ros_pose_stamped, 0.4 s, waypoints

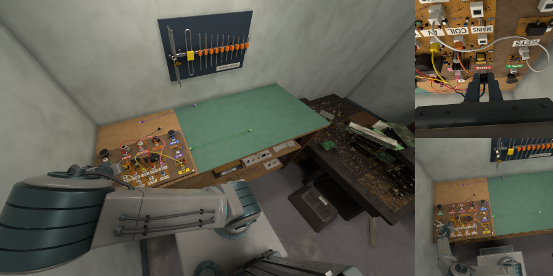R 443 424 117, 61 1 -79, -3 100 -2, 13. Base. Camera -7 122 745, 58 -23 -78, -37 -93 0
pose: {position: {x: 0.4433, y: 0.4244, z: 0.1174}, orientation: {x: -0.019, y: 0.946, z: -0.002, w: 0.324}}
gripper: {position: 0.0130}
base: {forward: 0.0000, left: 0.0000, turn_left: 0.000}

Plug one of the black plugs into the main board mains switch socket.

pose: {position: {x: 0.4250, y: 0.4255, z: 0.0729}, orientation: {x: -0.018, y: 0.946, z: -0.004, w: 0.323}}
gripper: {position: 0.0000}
base: {forward: -0.0001, left: 0.0000, turn_left: 0.000}
